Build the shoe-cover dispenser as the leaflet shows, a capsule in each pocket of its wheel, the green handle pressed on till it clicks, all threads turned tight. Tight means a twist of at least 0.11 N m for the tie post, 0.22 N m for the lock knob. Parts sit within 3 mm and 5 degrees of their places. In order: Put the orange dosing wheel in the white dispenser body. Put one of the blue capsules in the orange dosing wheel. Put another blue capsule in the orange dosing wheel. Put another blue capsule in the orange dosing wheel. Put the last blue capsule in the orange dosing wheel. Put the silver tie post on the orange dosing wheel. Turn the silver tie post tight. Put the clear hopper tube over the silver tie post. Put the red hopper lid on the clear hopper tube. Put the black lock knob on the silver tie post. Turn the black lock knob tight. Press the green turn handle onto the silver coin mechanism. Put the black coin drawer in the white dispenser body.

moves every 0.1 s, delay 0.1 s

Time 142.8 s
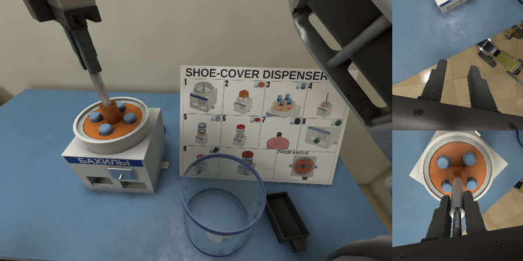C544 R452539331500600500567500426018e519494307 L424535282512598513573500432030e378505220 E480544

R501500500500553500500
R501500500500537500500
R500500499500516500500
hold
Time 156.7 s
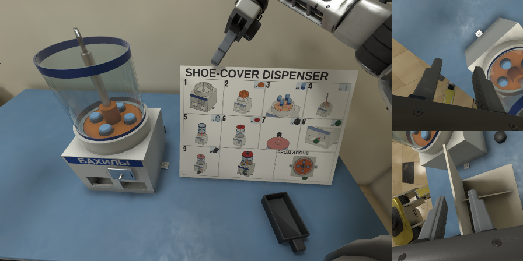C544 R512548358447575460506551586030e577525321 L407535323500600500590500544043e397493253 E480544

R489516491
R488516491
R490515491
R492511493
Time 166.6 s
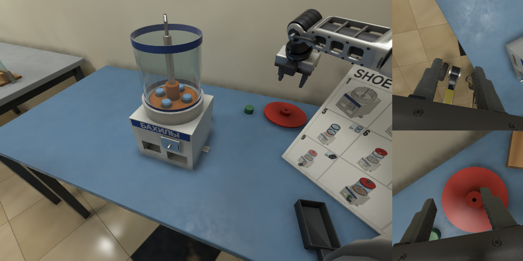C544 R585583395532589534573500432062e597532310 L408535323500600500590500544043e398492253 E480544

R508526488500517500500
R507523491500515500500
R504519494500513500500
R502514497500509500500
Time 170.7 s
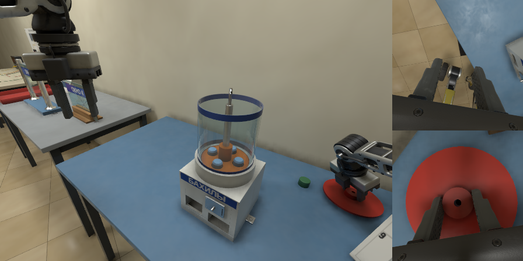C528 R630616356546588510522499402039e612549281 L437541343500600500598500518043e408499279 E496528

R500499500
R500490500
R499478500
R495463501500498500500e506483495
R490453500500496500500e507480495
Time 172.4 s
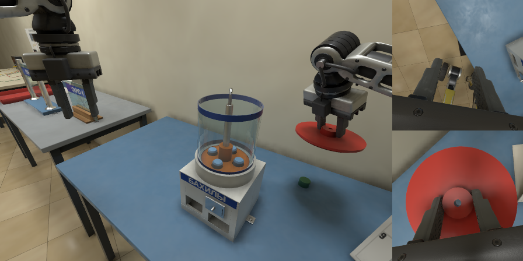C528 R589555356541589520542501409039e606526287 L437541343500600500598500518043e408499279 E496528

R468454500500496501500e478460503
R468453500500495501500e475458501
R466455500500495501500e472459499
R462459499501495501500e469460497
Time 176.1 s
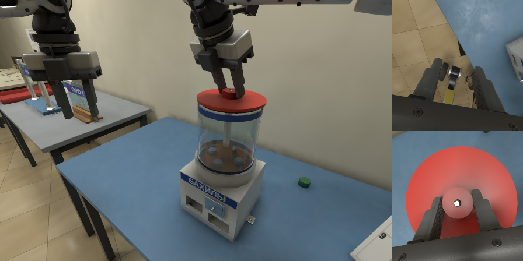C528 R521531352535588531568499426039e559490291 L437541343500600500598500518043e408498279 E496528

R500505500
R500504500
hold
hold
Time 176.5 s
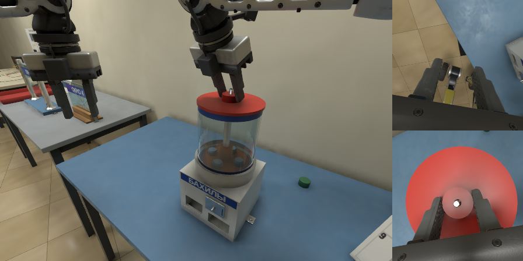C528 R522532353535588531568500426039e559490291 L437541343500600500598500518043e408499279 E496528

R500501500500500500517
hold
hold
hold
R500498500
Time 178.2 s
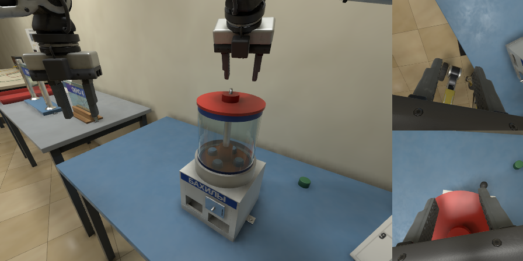C528 R529525367515586549596500472056e571492291 L437541343500600500598500518043e408499279 E496528

R520514531502480501500
R520518528502480501500
R520522525501480501500
R518525522501480501500
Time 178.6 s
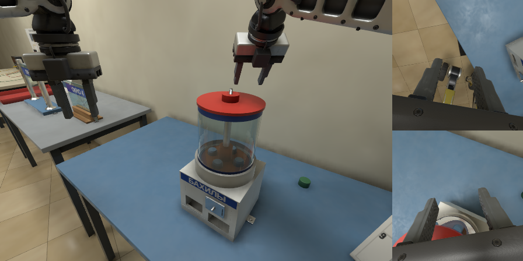C528 R538531380499585553600501500056e579500293 L437541343500600500598500518043e408499279 E496528

R519529519500481501500
R519533516500481501500
R518537513500480501500e513524505
R517539511500480500500
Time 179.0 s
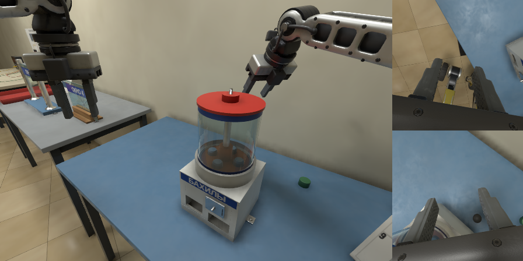C528 R546544387483585550596503529056e586510296 L437541343500600500598500518043e408498279 E496528

R516540507499480500500
R514540504499480500500
R511540500499480500500
R509539496499480500500
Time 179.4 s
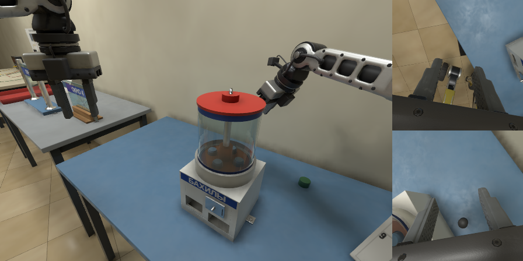C528 R552561390469585542583503555056e590521298 L437541343500600500598500518043e408498279 E496528

R507537492499480500500
R505536489500481500500
R502535486500481500500
R500534483499480499500
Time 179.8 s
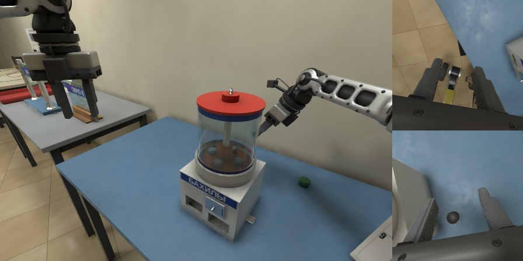C528 R555577386458586531564504577056e591531299 L437541343500600500598500518043e408498279 E496528

R499533481499480499500
R498533479500480499500
R498533479500480499500
R498532480500481499500
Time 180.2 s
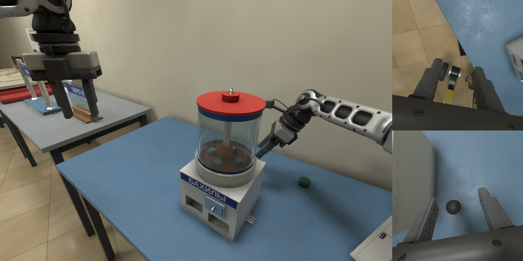C528 R554593377452586515536504593056e593540298 L437541343500600500598500518043e408498279 E496528

R498529484501484499500
R499524487502486499500
R499517492502490500500
R500512496502494500500
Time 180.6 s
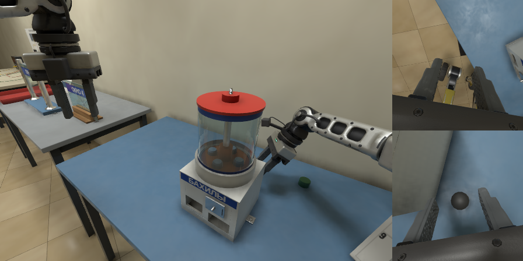C528 R554603371451587507517501599056e594545297 L437541343500600500598500518043e408498279 E496528

R500506499501497500500
hold
hold
hold
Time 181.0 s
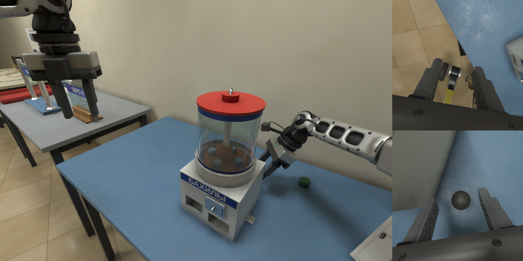C528 R554605371450587506513500599056e593546297 L437541343500600500598500518043e408498279 E496528

R500508500
R500516500
R500521500
R500521500
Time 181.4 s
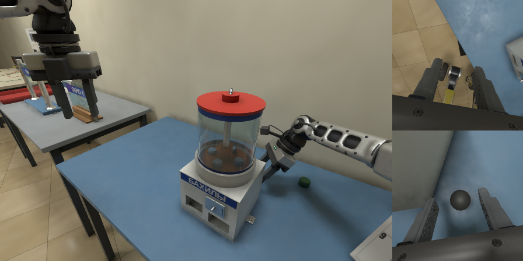C528 R554609371450587506513500599056e593548297 L437541343500600500598500518043e408498279 E496528

R500519500
R500515500
R500512500
R500510500
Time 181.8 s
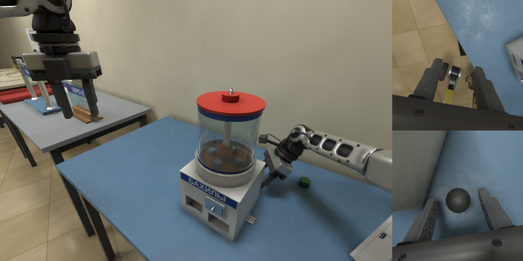C528 R554617371450587506513500599056e590552298 L437541343500600500598500518043e408498279 E496528

hold
R500502500
hold
R500500500500500500460
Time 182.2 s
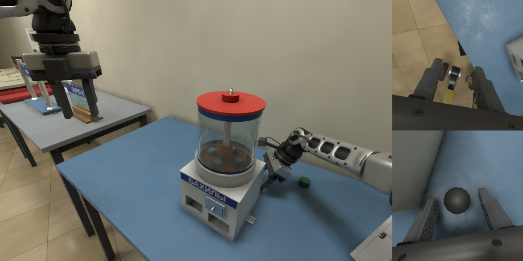C528 R554619371450587506513500599056e590553298 L437541343500600500598500518043e408498279 E496528

R500500500500500500460
R500500500500500500462
hold
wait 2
R500490500500499500500
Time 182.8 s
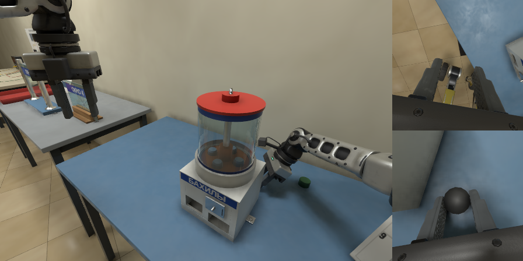C528 R554619371450587506513500599033e590553298 L437541343500600500598500518043e408498279 E496528

R500478500500498501500
R500463500500496502500
R501452500499494502500e502476502
R501446500499494502500e500473504
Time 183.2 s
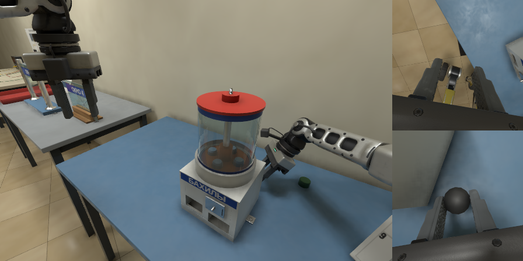C528 R554607371449586504509500600033e591550298 L437541343500600500598500518043e408498279 E496528

R503445501499495501500
R504445501
R504445502500498499500
R504445500
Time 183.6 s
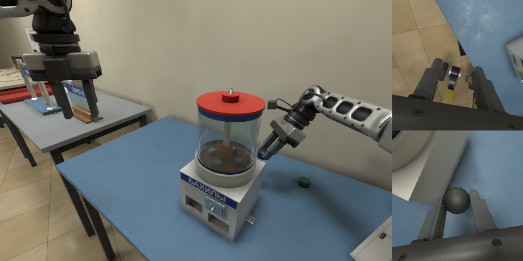C528 R556581371448585500503501600033e591536299 L437541343500600500598500518043e408499279 E496528

R502445497501499499500
R501446493501498499500
R499446490
R496446488500498500500
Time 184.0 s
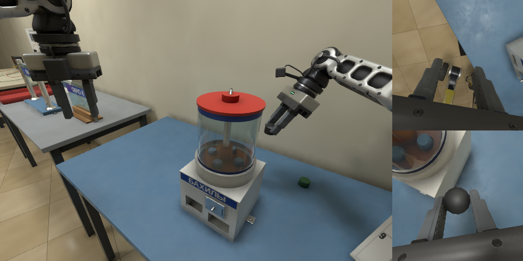C528 R556561370449586500501500600033e590528299 L437541343500600500598500518043e408499279 E496528

R494447486500497500500
R489449484500496500500
R482451484500496500500
R473456483499495500500
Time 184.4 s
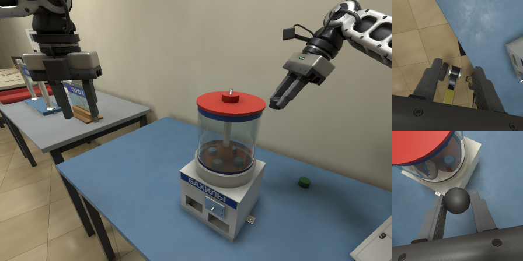C528 R553538363449586498496500600033e589518297 L437541343500600500598500518043e408499279 E496528

R467461484499495500500
R460467485500495500500
R455473485501495500500e480482501
R454480486500494500500
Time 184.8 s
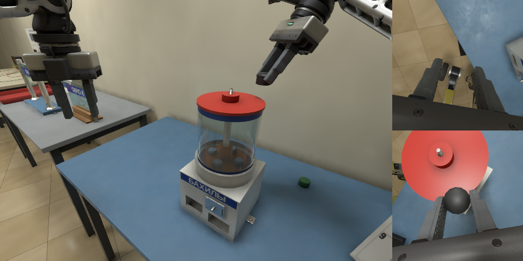C528 R535521356450586494488500599033e579507297 L437541343500600500598500518043e408499279 E496528

R458486488500494500500
R469498491500494500500
R481508494500494500500
R491514497
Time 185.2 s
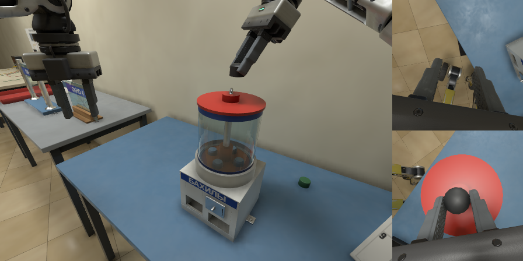C528 R521520352451587490479500598033e573505299 L437541343500600500598500518043e408498279 E496528

R497513499
R500508500
hold
hold
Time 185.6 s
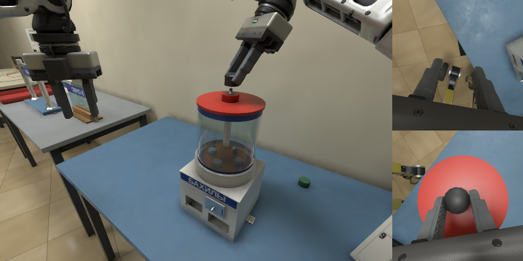C528 R520523352451586489478500598033e575507299 L437541343500600500598500518043e408498279 E496528

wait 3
R500501500
R500503500
R500505500
R500505500
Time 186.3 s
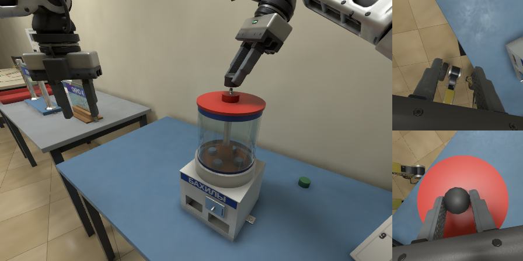C528 R520524352451587489478500598033e576508299 L437541343500600500598500518043e408498279 E496528

R500505500
R500505500
R500505500
R500504500
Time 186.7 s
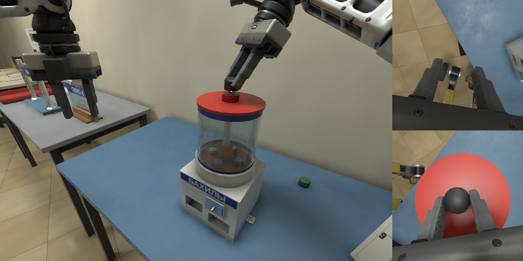C528 R520526352451587489478500598033e577509299 L437541343500600500598500518043e408498279 E496528

R500503500
hold
hold
R500501500500500500515
hold
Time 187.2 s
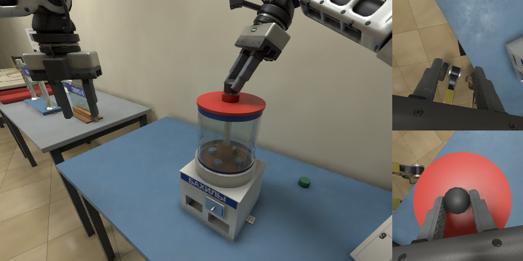C528 R520527352451587489478500598033e577510299 L437541343500600500598500518043e408498279 E496528

hold
hold
R500500500500500498500
R500500500501500496500
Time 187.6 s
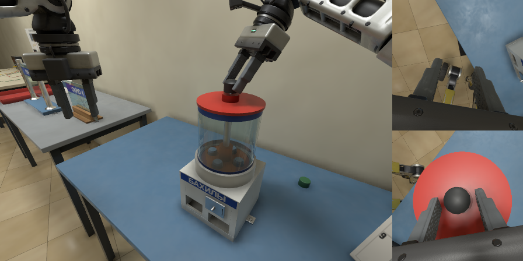C528 R520527352451587489478500598048e577510299 L437541343500600500598500518043e408498279 E496528

R500499500502500492500
R500499500503500488500
R499500500503500485500
R500501500504500484500
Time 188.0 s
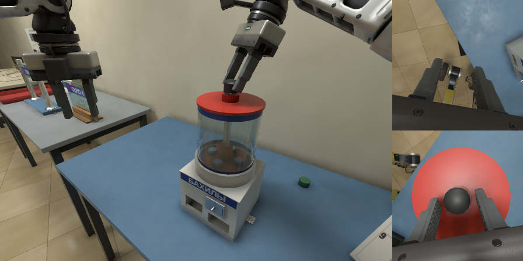C528 R520527352466594492479500598048e572506299 L437541343500600500598500518043e408498279 E496528

R501501500504500484500
R501501500504500484500
R500501500503500485500
R500501500503500487500
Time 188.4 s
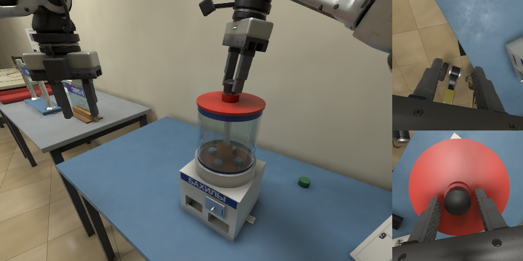C528 R521527352486599497479500598048e566502299 L437541343500600500598500518043e408498279 E496528

R501501500502500490500
R501500500501500493500
R500500501501500496500
hold
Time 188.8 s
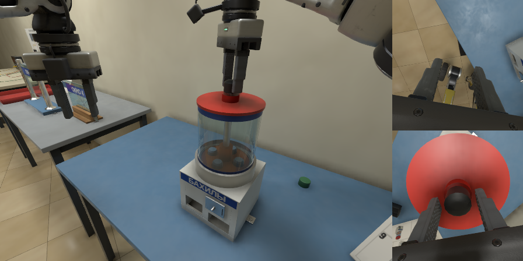C528 R521528352500600500479500598048e560500298 L437541343500600500598500518043e408498279 E496528

hold
R500500499500500501460
R500500499500500501460
R500500500500500500467
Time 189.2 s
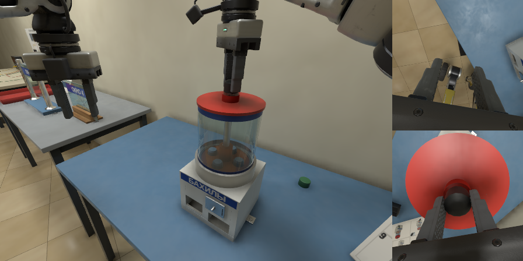C528 R521528352500600500479500598033e560500298 L437541343500600500598500518043e408498279 E496528

hold
hold
R500501500
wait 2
R500501500500521500500
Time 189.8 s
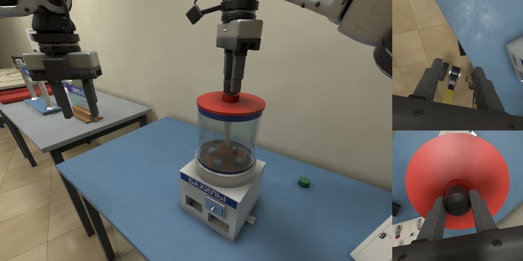C528 R521528352500600500479500598033e560500298 L437541343500600500598500518043e408498279 E496528

R500501500500543500500
R500501500500552500500
R500501500500553500500e500495497
R500501500500553500500
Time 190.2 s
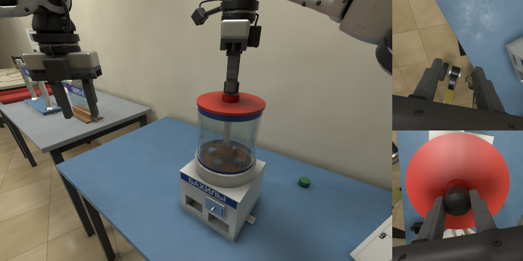C528 R521528352500600500536500593033e561500298 L437541343500600500598500518043e408499279 E496528

R500501500500553500500
R500501501500553500500
R500501501500553500500
R500501501500553500500
